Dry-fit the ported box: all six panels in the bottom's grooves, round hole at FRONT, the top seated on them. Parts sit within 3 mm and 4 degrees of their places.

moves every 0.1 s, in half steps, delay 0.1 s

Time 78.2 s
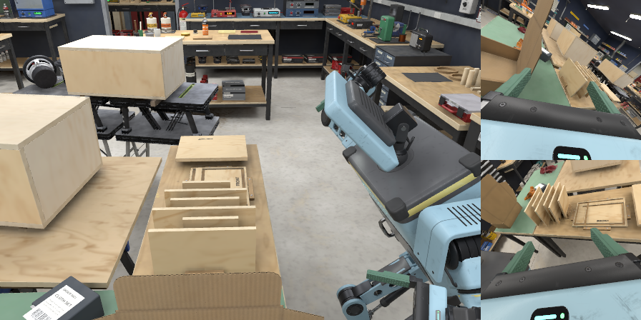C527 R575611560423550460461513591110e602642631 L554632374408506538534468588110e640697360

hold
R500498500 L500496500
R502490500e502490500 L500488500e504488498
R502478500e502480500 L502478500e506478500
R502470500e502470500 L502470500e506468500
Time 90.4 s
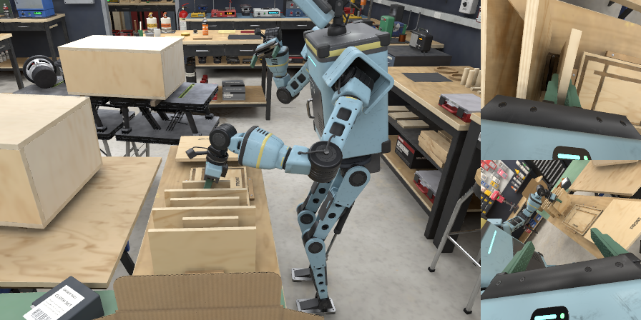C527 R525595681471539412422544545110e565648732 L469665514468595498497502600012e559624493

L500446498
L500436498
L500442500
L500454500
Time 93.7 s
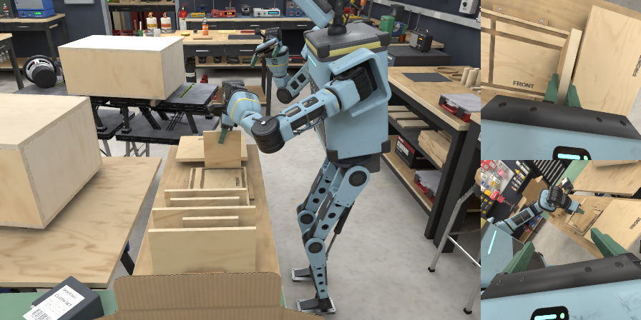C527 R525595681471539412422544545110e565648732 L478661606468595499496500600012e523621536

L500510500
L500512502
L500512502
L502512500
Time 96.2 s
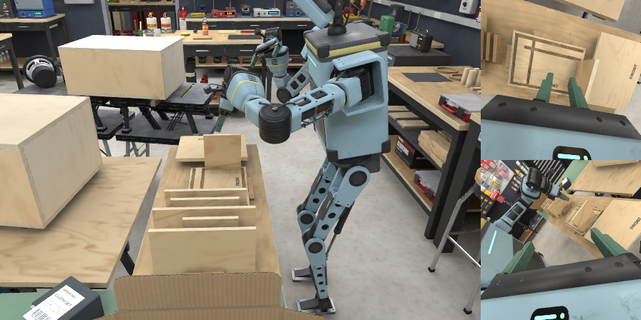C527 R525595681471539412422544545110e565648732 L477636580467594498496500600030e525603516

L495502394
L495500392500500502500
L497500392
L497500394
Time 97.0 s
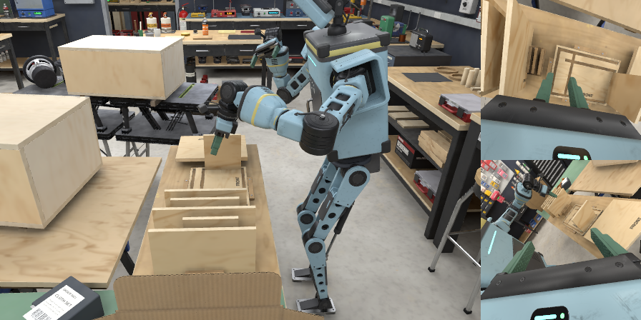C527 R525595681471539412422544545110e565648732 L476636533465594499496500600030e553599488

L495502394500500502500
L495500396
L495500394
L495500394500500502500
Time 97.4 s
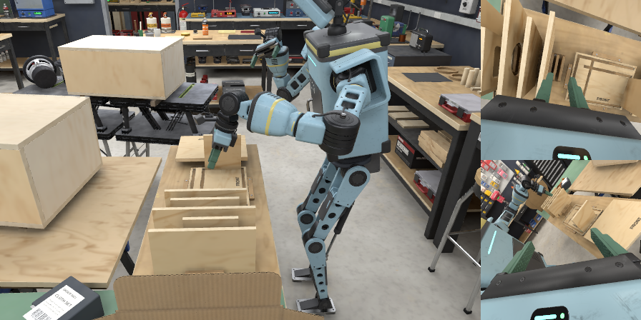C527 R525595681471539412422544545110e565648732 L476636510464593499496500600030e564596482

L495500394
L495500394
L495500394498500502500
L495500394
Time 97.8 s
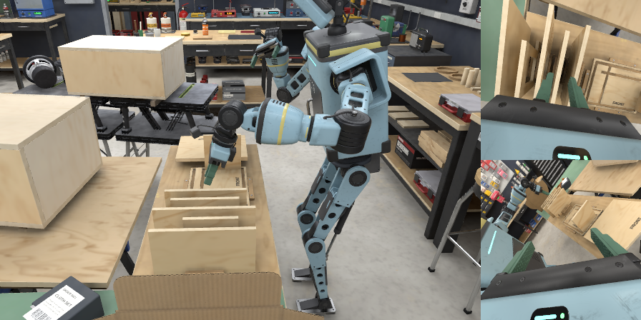C527 R525595681471539412422544545110e565648732 L475636486463593499496500600030e570594480

L497506398
L498530420500500502500
L497556446
L499572474
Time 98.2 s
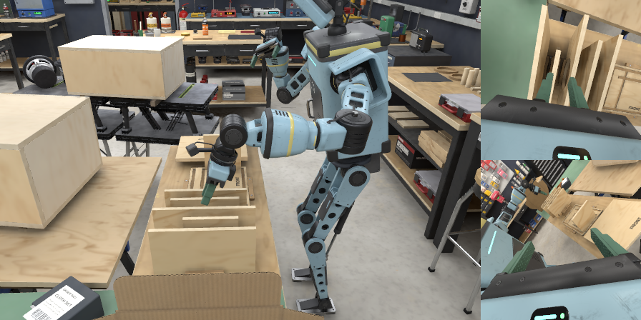C527 R525595681471539412422544545110e565648732 L475641467462593499497500600030e571594479

L500574492
L500570500
L500564502
L502556502
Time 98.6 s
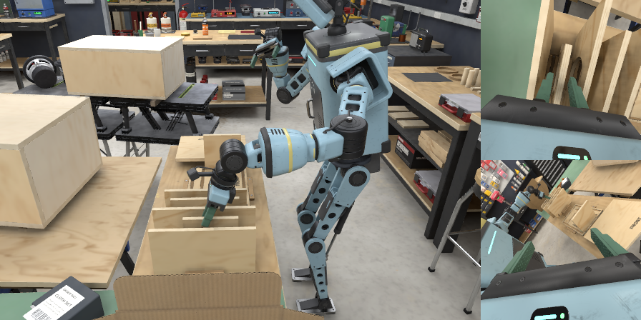C527 R525595681471539412422544545110e565648732 L474656464462593498497500600030e570598480

L502548500
L500528500
hold
hold
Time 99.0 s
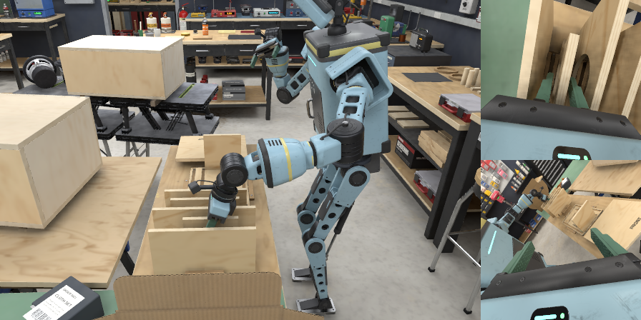C527 R525595681471539412422544545110e565648732 L474664465462592498497500600030e569601481

hold
L500500500500498500470
hold
hold
hold
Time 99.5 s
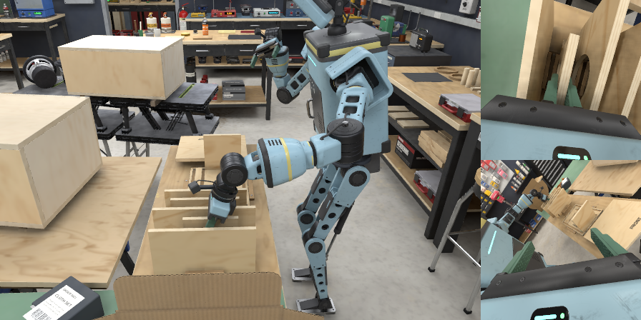C527 R525595681471539412422544545110e565648732 L474664465462592498496501600012e569601481

hold
hold
L500484500
L500458500
L500428498
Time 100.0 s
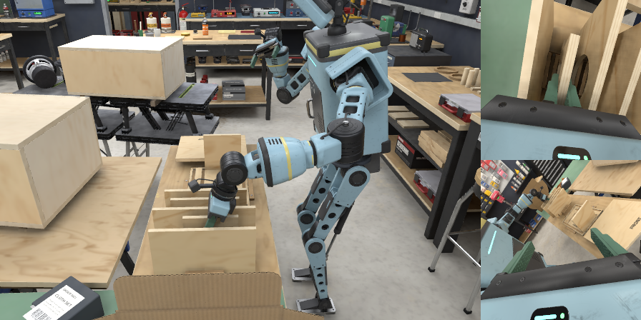C527 R525595681471539412422544545110e565648732 L474662465462593498496500600012e569601481

L500406498
L500396500e504468494
L498392500e498466496
L498390498e492476500
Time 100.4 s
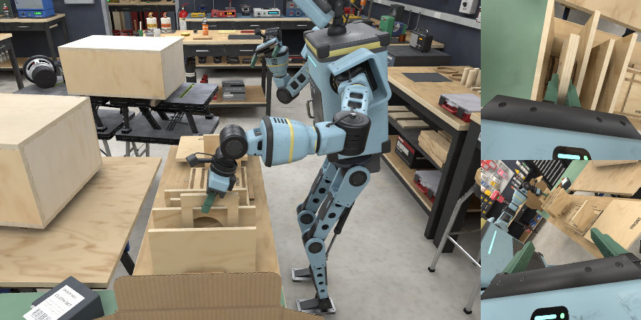C527 R525595681471539412422544545110e565648732 L474642464462593498495501600012e571595480

L498388500
L498404500
L498424500
L500452500
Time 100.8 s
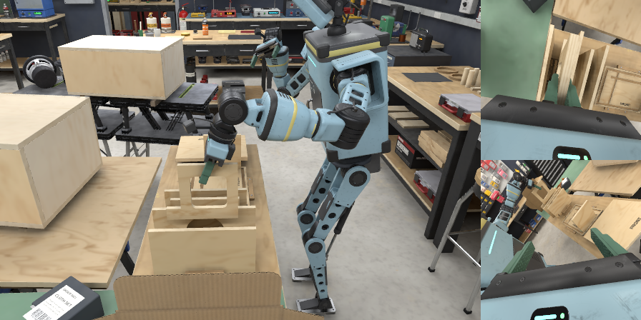C527 R525595681471539412422544545110e564648732 L474620464462593498495500600012e568590480

L500480500
hold
hold
hold
L504500532
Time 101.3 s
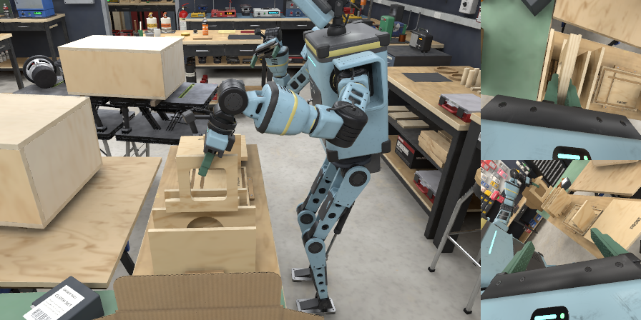C527 R525595681471539412422544545110e564648732 L474616464462593498495500600012e566589481

L507500566
L510498588
L511498602
L511500606
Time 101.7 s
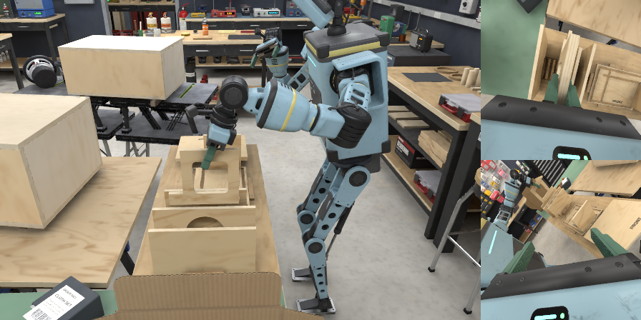C527 R525595681471539412422544545110e564648732 L475616476462592498495500600012e569589480

L511500606
L511498608
L511498608
L511502606e471502512
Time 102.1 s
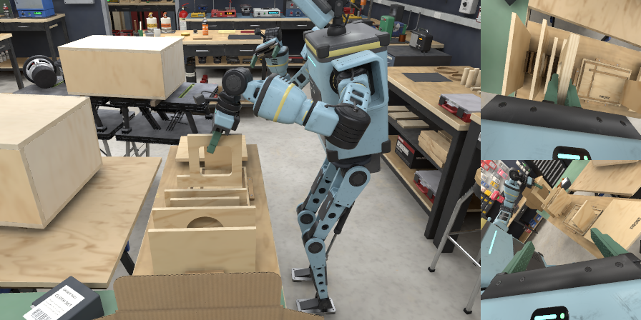C527 R525595681471539412422544545110e564648732 L477616500462592498495500600012e568590480

L511508606
L507522602
L505540596
L502556588
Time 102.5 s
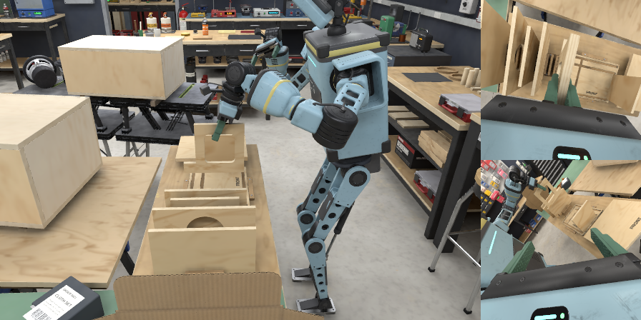C527 R525595681471539412422544545110e564648732 L479618523462592498495500600012e560592483

L500566582
L500570578
L500574576
L499582562
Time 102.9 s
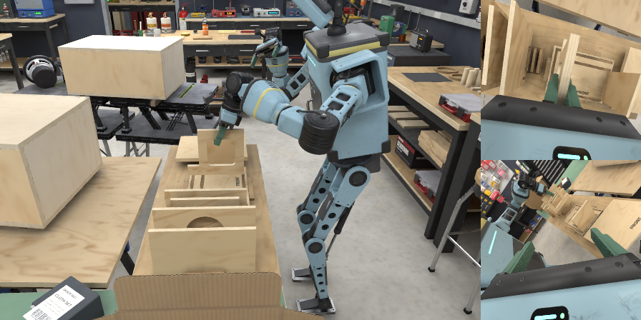C527 R525595681471539412422544545110e564648732 L479632542462592498495500600012e551599489

L500588546e485534521
L501584524
L502572508
L502560500
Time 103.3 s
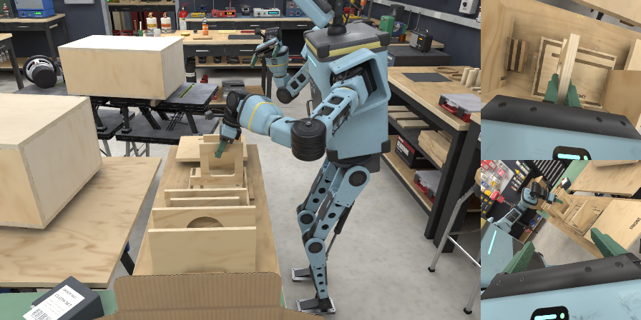C527 R525595681471539412422544545110e565648732 L478650552462592498496500600012e547607494

L500540498
L500520500
L500506500
hold
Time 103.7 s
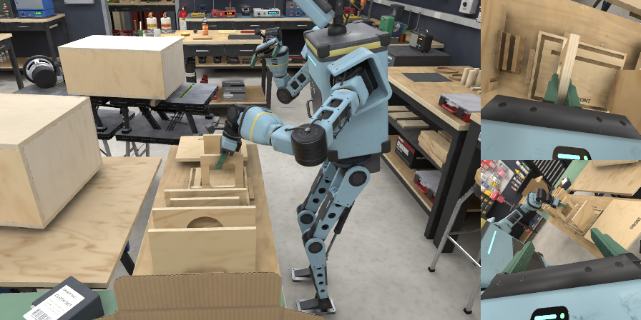C527 R525595681471539412422544545110e565648732 L478660552462592498496500600012e549611494

hold
L502504500
L502510502
L500512500
L498512500
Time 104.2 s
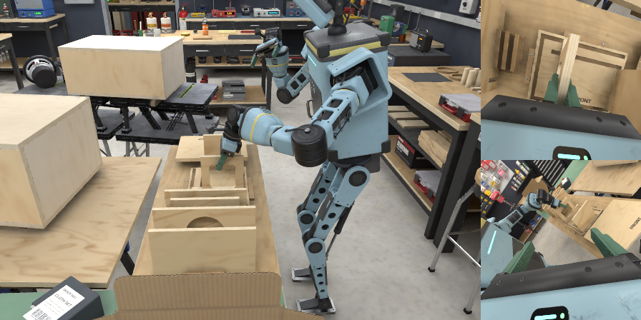C527 R525595681471539412422544545110e565648732 L479662552462592498496500600012e549611494

L500512500
L502512500
hold
hold
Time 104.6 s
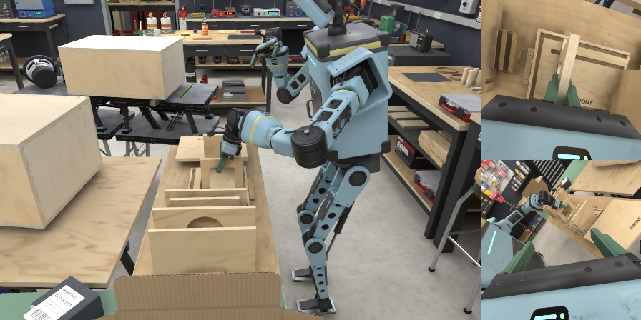C527 R525595681471539412422544545110e565648732 L478664552462592498496500600012e549612494

hold
L500502500502500500518
hold
hold
hold
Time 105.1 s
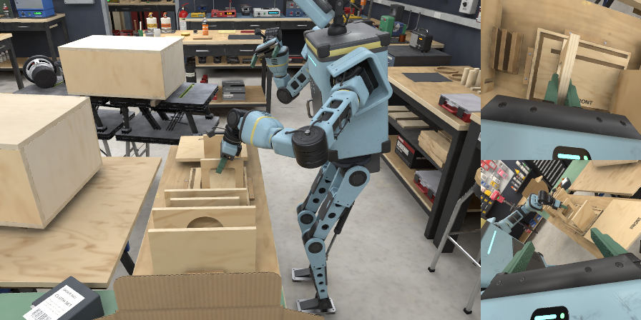C527 R525595681471539412422544545110e565648732 L478664552462592499496500600012e549612494

L500502502500500500500
hold
hold
hold
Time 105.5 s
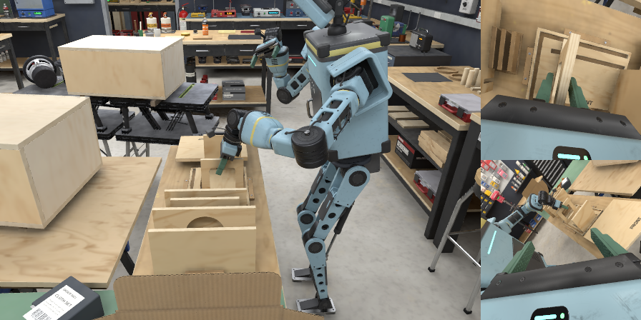C527 R525595681471539412422544545110e565648732 L478665552462592499496500600030e549612494

L500482500
L500450500
L498420498
L498404496
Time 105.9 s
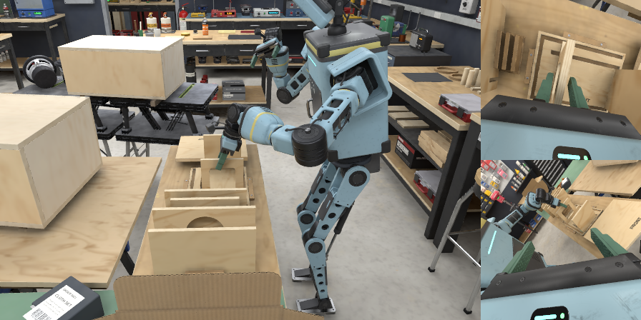C527 R525595681471539412422544545110e565648732 L478657552462592499496499600030e549611494

L497404480
L492418452e511454479
L488444425500500498500
L485474403500500498500
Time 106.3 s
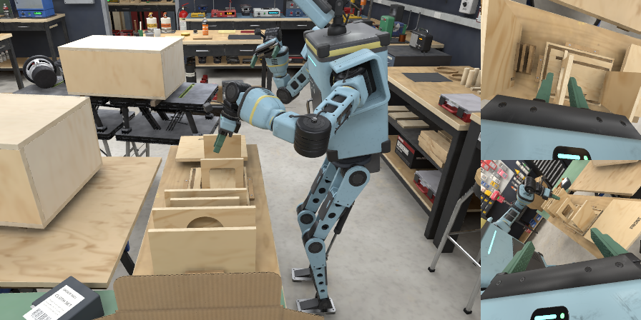C527 R525595681471539412422544545110e565648732 L477638545462592499496500600030e549602491

L483494393500500498500
L482502391
L482500391500500498500
L482500391
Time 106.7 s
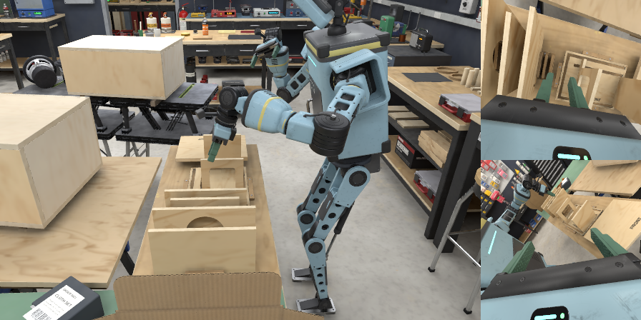C527 R525595681471539412422544545110e565648732 L474636521463593499496499600030e559598485

L483502393
L482502391498500498500
L485514403
L488538425
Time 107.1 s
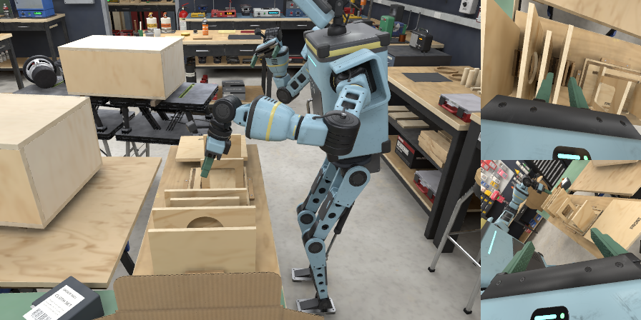C527 R525595681471539412422544545110e565648732 L471637498465594499496500600030e564596482

L491560450
L497574478500500500500
L500578496
L500570502
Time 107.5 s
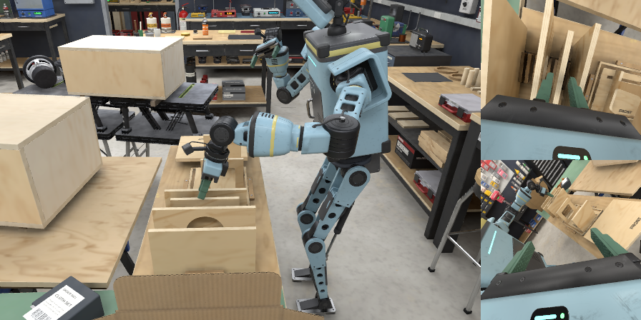C527 R525595681471539412422544545110e565648732 L470650488465594499496500600030e565598482

L502562502e498510502
L502556502
L500538500
L500518500
